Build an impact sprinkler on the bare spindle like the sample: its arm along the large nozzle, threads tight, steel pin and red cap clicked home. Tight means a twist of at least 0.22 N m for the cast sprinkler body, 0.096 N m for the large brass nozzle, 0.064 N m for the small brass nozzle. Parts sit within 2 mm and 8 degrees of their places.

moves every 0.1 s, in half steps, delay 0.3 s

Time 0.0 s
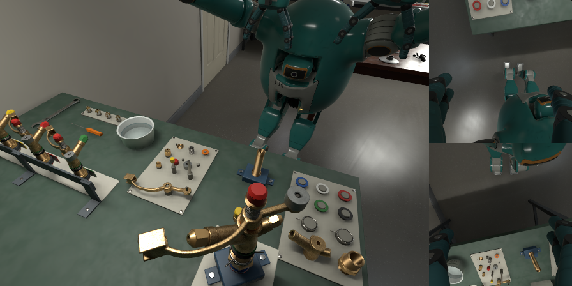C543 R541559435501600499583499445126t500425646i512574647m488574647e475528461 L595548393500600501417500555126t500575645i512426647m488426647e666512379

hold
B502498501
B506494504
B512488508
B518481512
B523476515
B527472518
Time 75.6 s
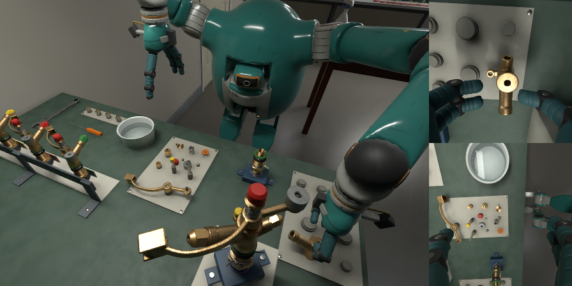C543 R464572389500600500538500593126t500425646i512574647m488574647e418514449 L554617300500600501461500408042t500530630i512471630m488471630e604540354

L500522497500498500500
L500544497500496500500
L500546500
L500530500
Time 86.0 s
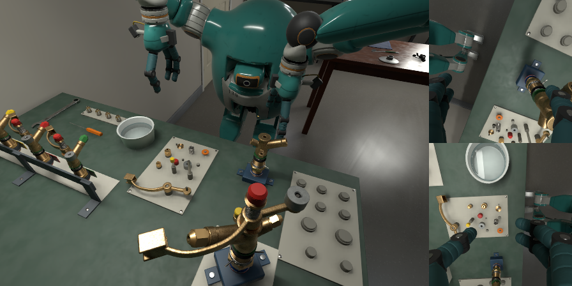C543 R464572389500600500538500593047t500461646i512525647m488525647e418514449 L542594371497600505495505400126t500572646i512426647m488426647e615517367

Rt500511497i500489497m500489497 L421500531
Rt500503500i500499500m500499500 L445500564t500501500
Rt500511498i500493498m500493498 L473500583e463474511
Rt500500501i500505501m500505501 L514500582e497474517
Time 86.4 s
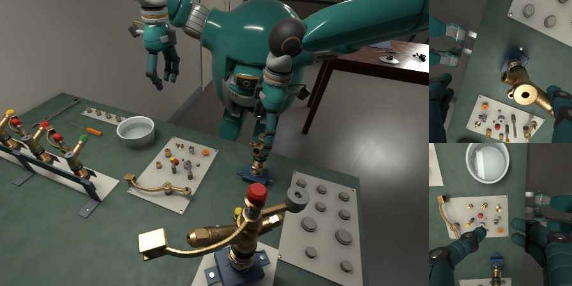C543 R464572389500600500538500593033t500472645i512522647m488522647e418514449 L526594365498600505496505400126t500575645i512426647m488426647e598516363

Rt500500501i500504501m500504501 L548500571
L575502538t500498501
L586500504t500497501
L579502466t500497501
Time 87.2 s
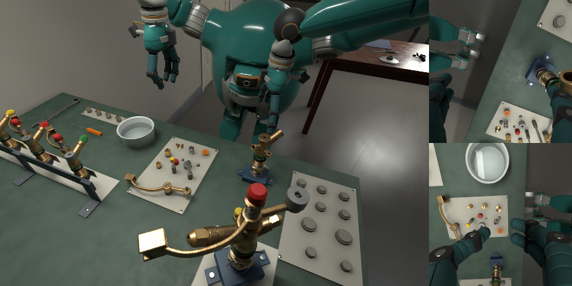C543 R464572390500600500538500593027t500477645i512521646m488521646e418514449 L540594380497600505495505400126t500574646i512426647m488426647e615515368

L425500459
L417502499t500503499
L418500534t500502499
L445500564
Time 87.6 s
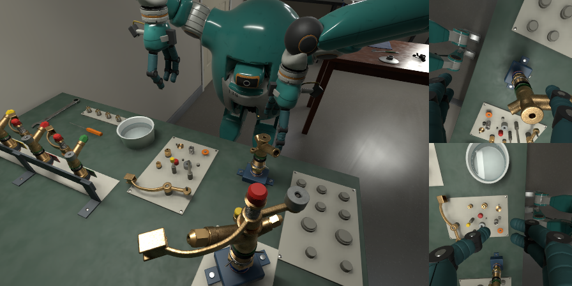C543 R464572389500600500538500593027t500477645i512521646m488521646e418513449 L537594365498600505496505400126t500573646i512426647m488426647e611517365

L476500583e466474514
L518500583e503472520
L552500569t500498501
L576498537
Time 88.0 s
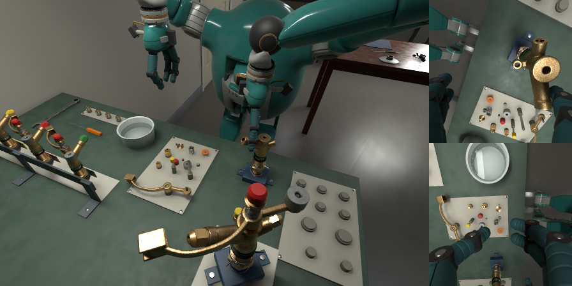C543 R464572389500600500538500593027t500477645i512521646m488521646e418514449 L522594370498600505496505400126t500577645i512426647m488426647e594515363

L586502501t500497501
L576502463
L554502435
L518500419e527518499
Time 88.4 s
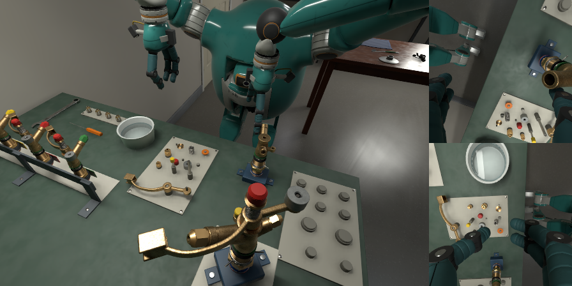C543 R464572390500600500538500592027t500477645i512521646m488521646e418514449 L533594384498600504495504400126t500576645i512426647m488426647e606512367

L484500417t500501500
L448500434t500502500
L422502462t500502500
L414500501
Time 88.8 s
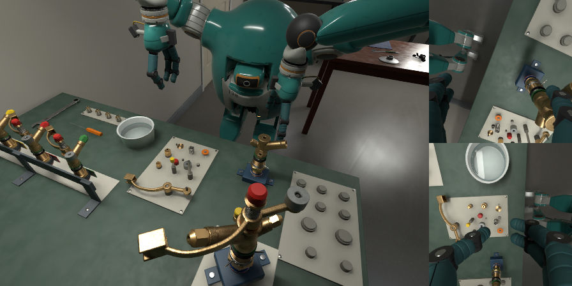C543 R464572389500600500538500593027t500477645i512521646m488521646e418514449 L542594373497600505495505400126t500573646i512426647m488426647e616516367

L421500537t500501499
L448500567e442476507
R499500501500498500500 L480500582
R489506508500478500500 L521500581
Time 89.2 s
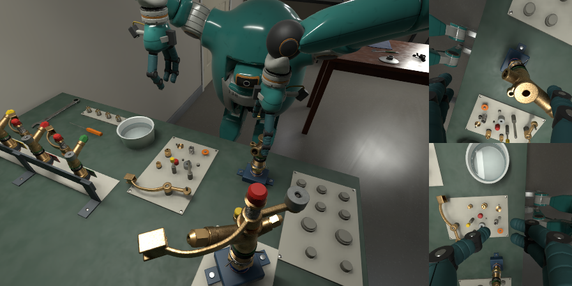C543 R464572389500600500538500593027t500477645i512521646m488521646e418514449 L528595364498600505496505400126t500575646i512426647m488426647e601516363

R475514514500450500500 L554500568t500499501
R463520520500424500500 L576500534t500498501
R458524525500406500500 L583502499
R452526525499398499500 L575502462t500498501
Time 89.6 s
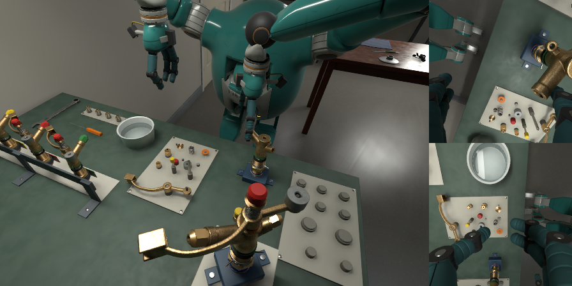C543 R462573390500600500527500596027t500477645i512521646m488521646e416516451 L525595382498600504496504400126t500577644i512426647m488426647e597511366

R449528528499394499500e472530545 L555500433e568524508
R446528528500394500500e477526548 L517500418e525516500
R446528528500394500500e479526547 L480500418e482510487
R445530530501394499500e482528547 L445502436
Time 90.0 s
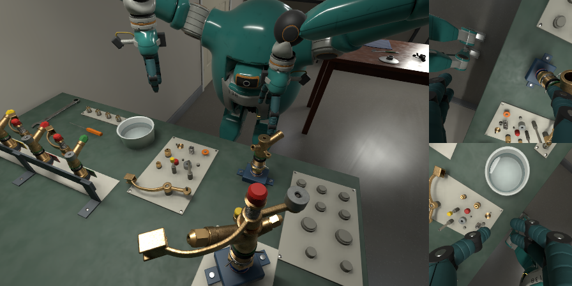C543 R454578395500600500468500595027t500477645i512521646m488521646e411522457 L539595381497600505495505400126t500575646i512426647m488426647e611514367

R446528528501394499500e484522550 L422500462t500502499
R451530527500394500500 L421500497
R455524525500396500500 L432498523t500502499
R460520523500410500500 L452500537
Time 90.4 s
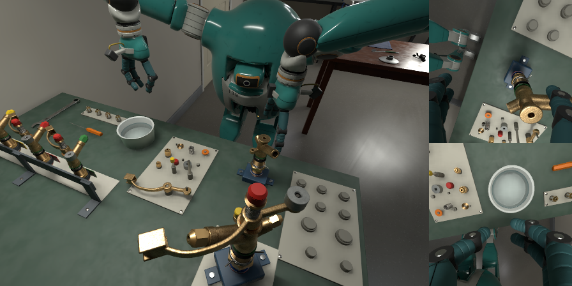C543 R441585402501600500406501534027t500477645i512521646m488521646e405529470 L534595364498600505496505400126t500574646i512426647m488426647e605516364

R469516517500428500500 L470500541
R482510510500458500500 L484500538
R494502503500486500500 L493500533t500499501
L499500527
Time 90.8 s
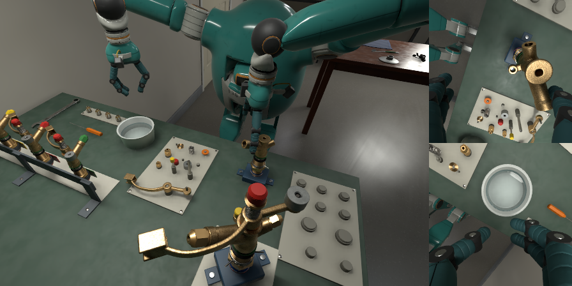C543 R431590407500600500406500465027t500477645i512521646m488521646e404533478 L522595368498600505496505400126t500576645i512426647m488426647e594514363

L501502524t500498501
R500500500500500500500 L501502516t500496502
R501500501 Lt500492503
Lt500490504
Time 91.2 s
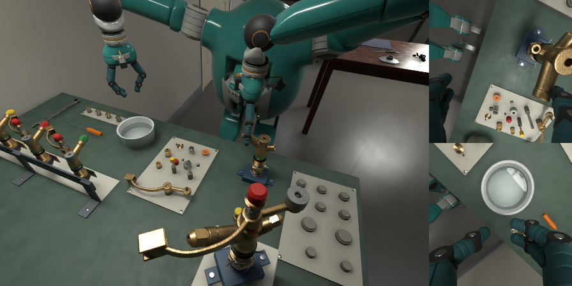C543 R430590408500600500411500454027t500477645i512521646m488521646e404533478 L520595374498600504496504400126t500579644i512426647m488426647e592513364

Lt500488505
Lt500487505
Lt500486506
Lt500485506
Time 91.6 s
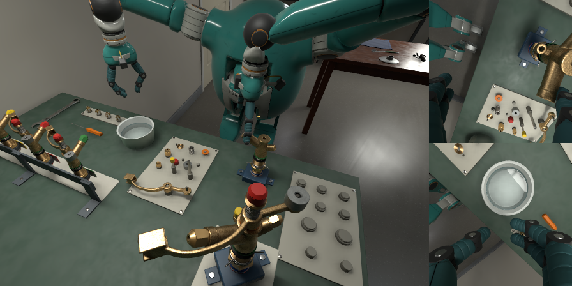C543 R430590408500600500411500454027t500477645i512521646m488521646e404533478 L520595376498600504496504400126t500582642i512426647m488426647e592513364

R500500503 Lt500484506
Lt500483506
Lt500482506
Lt500482507
Lt500482507
L500498506t500492503i500509500m500508500
L499496499t500495502i500512500m500512500
L490496493501502499500t500496502i500511500m500511500
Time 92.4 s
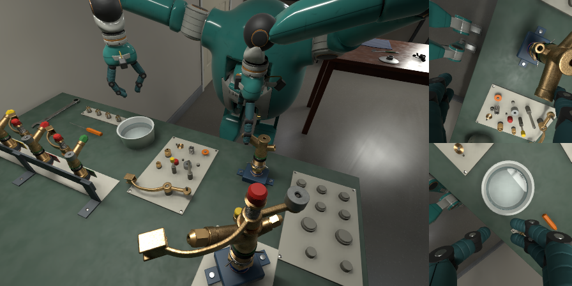C543 R430591408500600500411500454027t500477645i512521646m488521646e404533478 L520595375498600504496504400126t500579644i512426647m488426647e592513364

L477500489500504500500t500497501i500511499m500510499
L465508487500506500500i500511500m500510500
L456512487500508500500i500511500m500511500e455506497
L449514489499508499500i500512500m500511500
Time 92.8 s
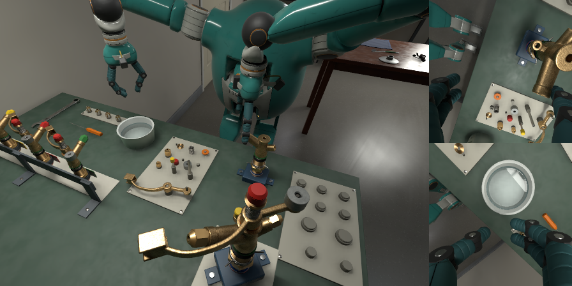C543 R430590408500600500411500454027t500477645i512521646m488521646e404533479 L518594374498600504495504400121t500576645i512438647m488438647e591513364

L445514490497508500500i500512500m500511500
L442516490499508501500i500512500m500511500
L439518490499508501500i500512500m500511500
L436520490497510500500i500512500m500512500
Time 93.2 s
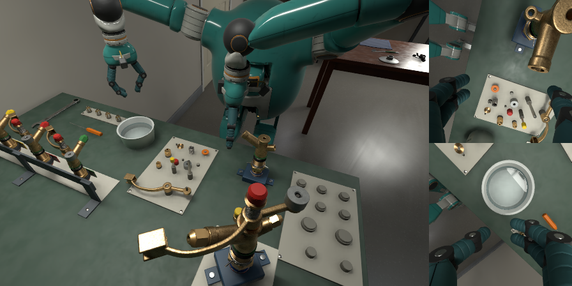C543 R430590408500600500411500454027t500477645i512521646m488521646e404533478 L508597371499600504489504401106t500575645i512452647m488451647e582515363

L435522492497510500500i500512500m500512500
L434522490499508501500i500512500m500512500
L434520490499508501500i500512500m500513500
L434520490500510500500i500511500m500513500
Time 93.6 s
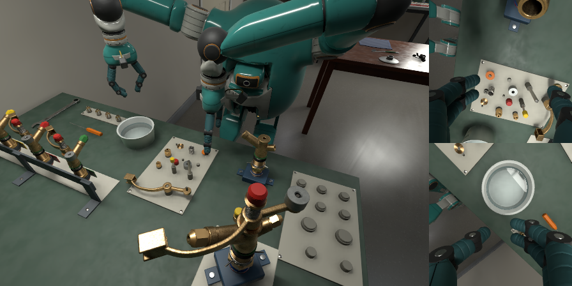C543 R430590408500600500411500454027t500477645i512521646m488521646e404533478 L495601369499600503482503402093t500575645i512466647m488464647e569519363

L432522492499510499500t500482502i500505499m500506499
L432524492497508500500t500488501i500503500m500503500
L435524492499508501500t500483500i500502500m500503500
L441526489499508501500t500483498
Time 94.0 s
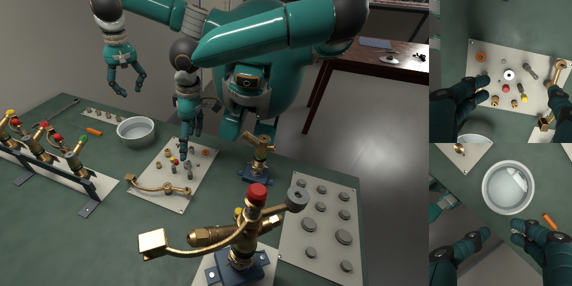C543 R430590408500600500411500454027t500477645i512521646m488521646e404533478 L481606367500600503475503403079t500575645i512479647m488478647e555526364

L443530489497510500500t500482499
L448532490497510500500t500484499
L455534492499508501500t500487500
L462532493499508501500t500488500
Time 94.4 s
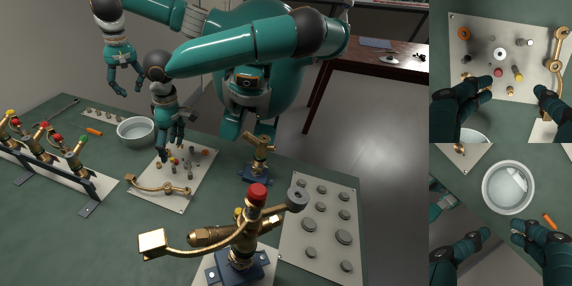C543 R430590408500600500411500454027t500477645i512521646m488521646e404533478 L467611365500600501469501405053t500552646i512481647m488481647e541535369

L469530494t500488500
L479520496499504499500t500488500
L492510497t500488500
Lt500494499i500503499m500503499
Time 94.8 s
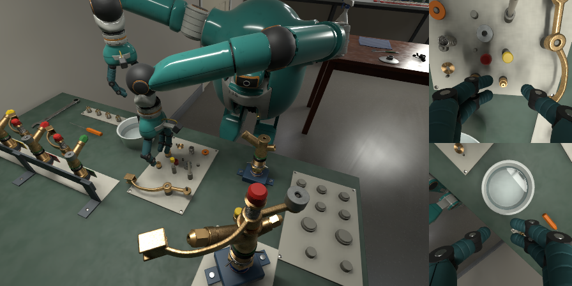C543 R430590408500600500411500454027t500477645i512521646m488521646e404533478 L457618363500600501463501407036t500535646i512482647m488482647e531545375

L501500499499500501500t500486495i500512496m500511496
Lt500497500i500499500m500499500
Lt500495499i500502499m500502499
Lt500500501i500498501m500498501
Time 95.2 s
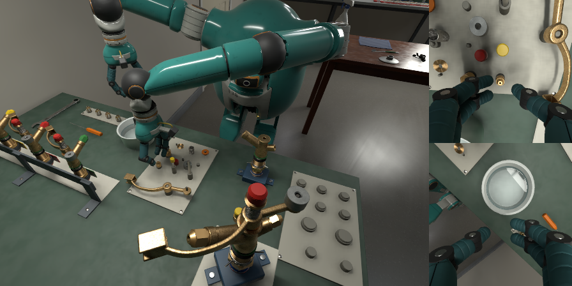C543 R430590408500600500411500454027t500477645i512521646m488521646e404533479 L455620363501600500462500408019t500522644i512485646m488485646e527549378

Lt500502500i500497500m500496500
Lt500506501i500492501m500492501
Lt500507501i500491501m500491501
Lt500505501i500493501m500493501
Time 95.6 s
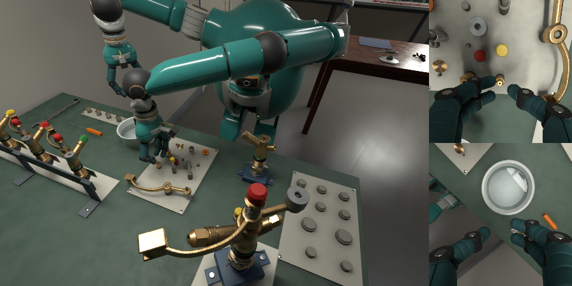C543 R430590408500600500411500454027t500477645i512521646m488521646e404533479 L455620363500600500462500408015t500518644i512486645m488486645e527549378

hold
hold
hold
Lt500496500i500504500m500505500
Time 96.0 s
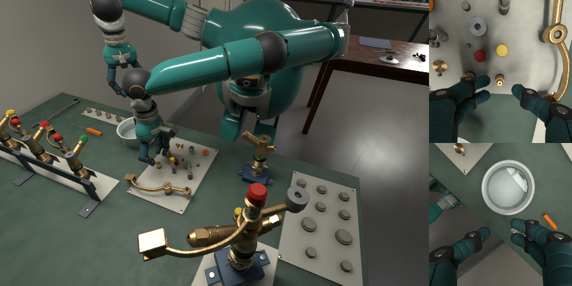C543 R430590408500600500411500454027t500477645i512521646m488521646e404533479 L455620363500600500462500408030t500524645i512477646m488477646e527549378

hold
Lt500496500i500505500m500505500
Li500502499m500502499
Lt500491497i500507498m500507498
Lt500498500i500502500m500502500
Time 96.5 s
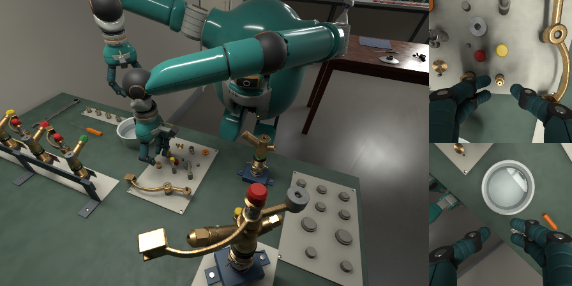C543 R430590408500600500411500454027t500477645i512521646m488521646e404533479 L455620363500600500462500408025t500522645i512480646m488480647e527549378

Lt500493498i500505499m500506499
Lt500503502i500498501m500497501
hold
hold
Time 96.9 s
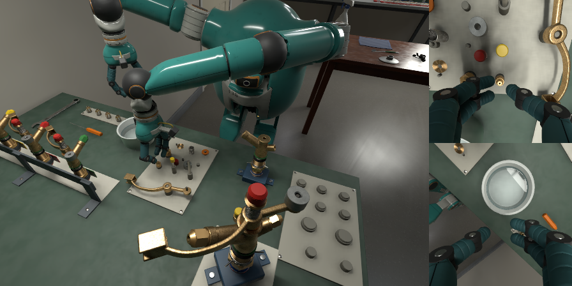C543 R430590408500600500411500454027t500477645i512521646m488521646e404533479 L455620363500600500462500408015t500516644i512484646m488485646e527549378

L497524500
L496546499501502501500
L499542499
L500518497
hold
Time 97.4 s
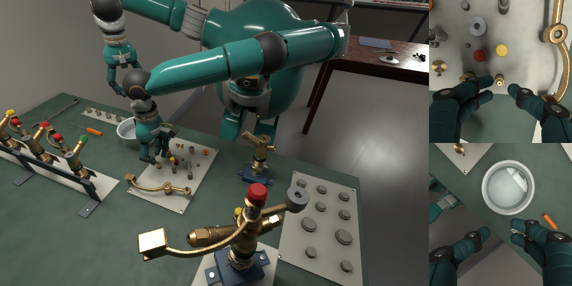C543 R430590408500600500411500454027t500477645i512521646m488521646e404533479 L455624363500600500461500408019t500519646i512483646m488482646e527552378

hold
hold
R500500500 L500502500t500495500i500503500m500504500
Li500504500
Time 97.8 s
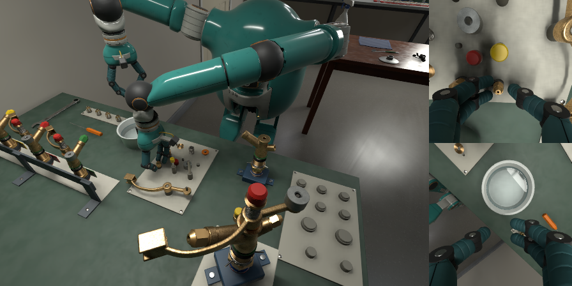C543 R430590408500600500411500454027t500477645i512521646m488521646e404533479 L455627362500600500461500408019t500519646i512483646m488482646e527553378

L500502500t500494500m500505500
Lt500494500i500504500m500505500
Lt500495500i500504500m500505500
Lt500494500i500504501m500505500
Lt500500499i500504500m500500499
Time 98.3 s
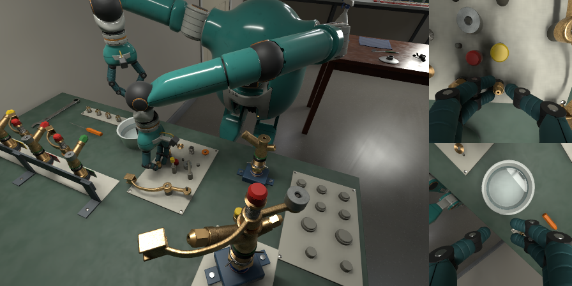C543 R430590408500600500411500454027t500477645i512521646m488521646e404533479 L455628362500600500461500408011t500514646i512486646m488485646e527554378

Lt500500499i500505500m500499500
L500498500i500506499
L500494500i500506499
L500486500t500497499i500503499m500502500
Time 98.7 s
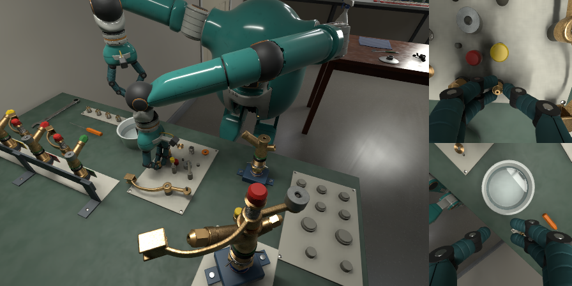C543 R430590408500600500411500454027t500477645i512521646m488521646e404533479 L455628362500600500461500408006t500511646i512489647m488488647e527554378

L501478499500496500500t500493497i500504497m500505498
L514460497503480506500t500489496i500507497m500507497
L530444496508462514500i500508496m500507497
L549434493516442521500t500492497i500507497m500505498e596422432
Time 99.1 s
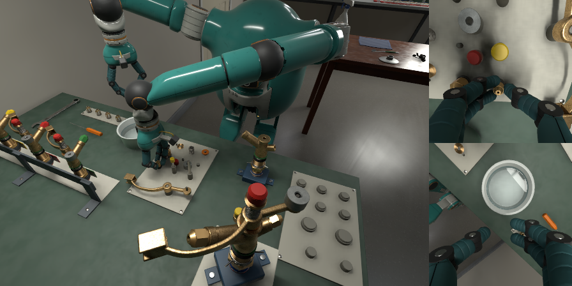C543 R430590408500600500411500454027t500477645i512521646m488521646e404533479 L455626362500600500461500408006t500512646i512491647m488488647e527553378

L564436493523426525500t500494497e617420433
L581450490530418524500t500493497
L593466486535418521500t500491496i500508497m500506498
L605478480540422520500
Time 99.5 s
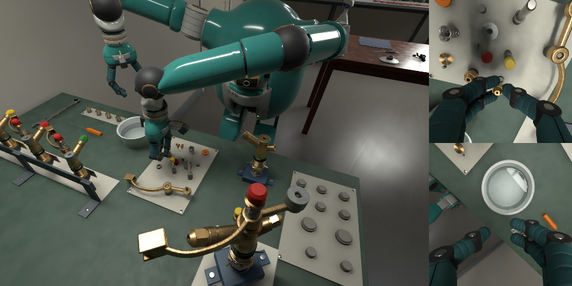C543 R430590408500600500411500454027t500477645i512521646m488521646e404533479 L461616362490599505487503401003t500510645i512491646m488489646e539541369

R503502497500498500500 L610488477544424518500
R516512484500492500500 L612494473550426516500t500492497i500507497
R530524470500484500500 L610494469555430513500t500493497i500506497m500505498
R542536458500474500500e504494439 L609496462559432511500t500494498i500505498m500504499
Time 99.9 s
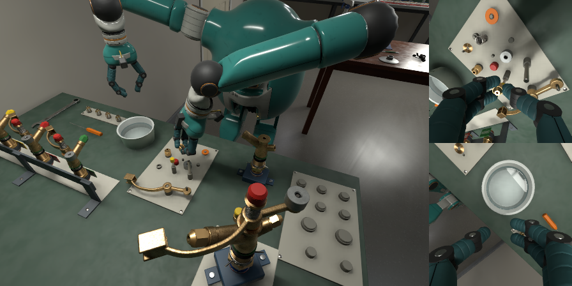C543 R430590408500600500411500454027t500477645i512521646m488521646e404534478 L483607358463592516548534419003t500510645i512492646m488489646e579530356

R551542449500468500500 L609494459561434510500
R555546445500464500500 L607492460564438507500t500494497
R558550442500464500500 L606490462568444506500m500504498
R559550441500464500500 L605486466572448504500
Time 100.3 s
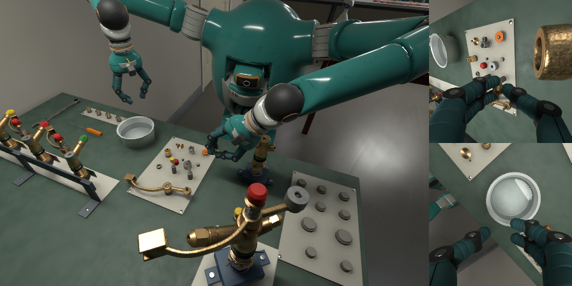C543 R437596401500600500419500441027t500477645i512521646m488521646e404533466 L506605351443578527573563474003t500510645i512491646m488489646e611536356

R559548441499466499500 L602484474575450504500t500493497i500506498m500505498
R555546445499466499500e527516422 L592482490576456503500
R551544449499466499500e530514425 L579482506578462501500t500494498
R545538455499470499500 L558484524569470501500
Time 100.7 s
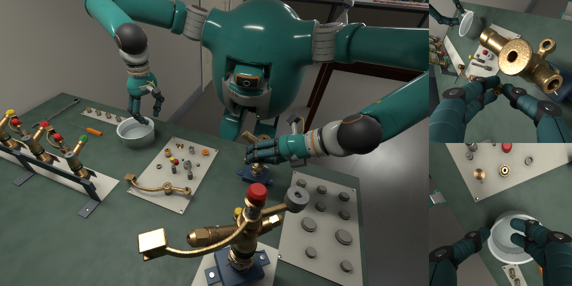C543 R449606390500600501435500424027t500477645i512521646m488521646e407535451 L526602345429562533570564531003t500510645i512491647m488489646e628541362

R537530463500476500500 L540486537557478500500m500504499
R520516480499486501500 L520492528533488499500i500505498
R506506494 L506498511511496500500
Lm500504498
